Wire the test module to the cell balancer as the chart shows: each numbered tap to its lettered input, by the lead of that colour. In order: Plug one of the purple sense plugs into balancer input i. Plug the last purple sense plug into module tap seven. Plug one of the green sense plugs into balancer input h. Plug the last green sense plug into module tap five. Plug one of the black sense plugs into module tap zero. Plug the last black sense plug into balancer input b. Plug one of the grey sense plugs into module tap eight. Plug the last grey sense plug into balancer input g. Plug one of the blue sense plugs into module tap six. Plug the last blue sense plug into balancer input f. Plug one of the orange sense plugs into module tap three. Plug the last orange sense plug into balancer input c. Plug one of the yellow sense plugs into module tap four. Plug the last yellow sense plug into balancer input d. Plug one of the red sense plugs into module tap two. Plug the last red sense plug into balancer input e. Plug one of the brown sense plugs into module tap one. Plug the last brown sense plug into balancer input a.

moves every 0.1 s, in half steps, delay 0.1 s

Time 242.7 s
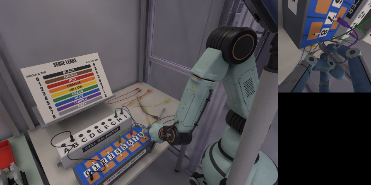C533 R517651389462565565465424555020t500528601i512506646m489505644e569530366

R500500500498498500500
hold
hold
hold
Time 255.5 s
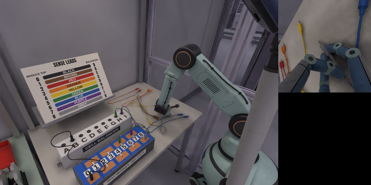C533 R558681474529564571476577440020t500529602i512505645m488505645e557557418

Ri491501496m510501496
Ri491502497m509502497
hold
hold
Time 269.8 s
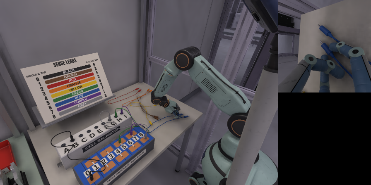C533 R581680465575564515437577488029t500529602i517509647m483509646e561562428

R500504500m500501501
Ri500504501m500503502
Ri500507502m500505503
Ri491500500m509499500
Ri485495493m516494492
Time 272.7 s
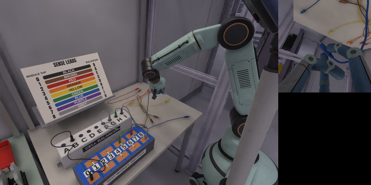C533 R536619444537579549431487572020t500528601i513506645m489505645e583525389

R419476425520538543500
R418482419518538543500
R420490409516540541500
R424500403514542539500
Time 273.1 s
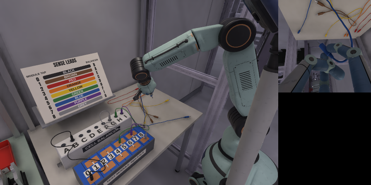C533 R518614427526581553463458583020t500528600i513506645m489505645e580525384

R429512397514542537500
R439524395511540534500
R451538392511536528500
R461550390511534524500
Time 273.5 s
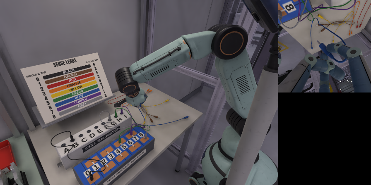C533 R503617405521581554502444583020t500528600i513506645m489505645e570529377

R473564395511534520500
R486578403513532513500
R496592418514528507500
R503600434516526503500
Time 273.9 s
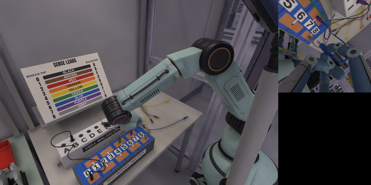C533 R498632382525578557529438573020t500527601i513506645m489505645e557538367

R506594458512520499500
R503574480508512496500
R502540494
hold
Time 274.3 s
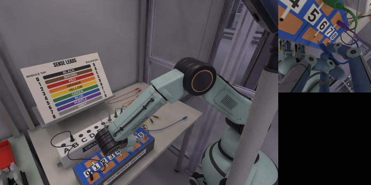C533 R499650374533572560536431563020t500528600i513506645m489505645e545552359

hold
hold
hold
R498504502502500498500
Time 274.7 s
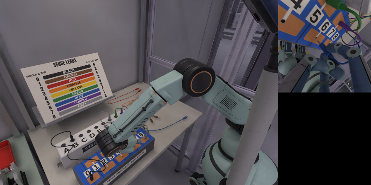C533 R499650374533573560536431563020t500528601i513506645m489505645e544553358

R498508502502498498500
R498510502502498498500
R498510500
R498512500
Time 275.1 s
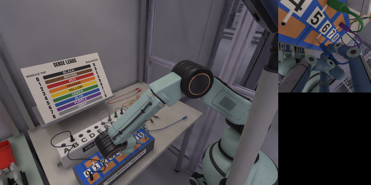C533 R499652375534571561535430562020t500528600i513506645m489505645e543554358

R500512500
R500514500
R500514500
R500512500
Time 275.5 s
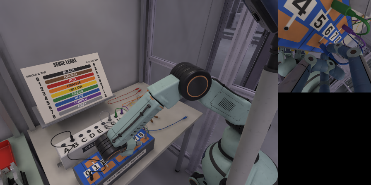C533 R499655375534571561535430562020t500528600i513507645m489506645e542556358

R500510500
R500506502
hold
hold
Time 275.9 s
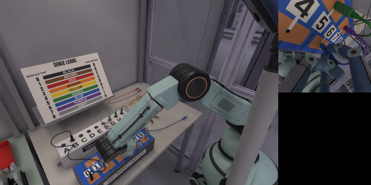C533 R499656375534571561535430562020t500527601i513507645m489507645e541557357

hold
hold
Ri508504500m493504499
Ri507504499
Rt500500501i507504499m493504499
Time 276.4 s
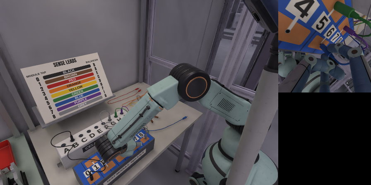C533 R499656375534571561535430562024t500528600i515508645m487508644e541557358

Rt500501501i504502500m494503500
Rt500501502i499500502m498501502
Ri497499502m501499502
Rm502499503
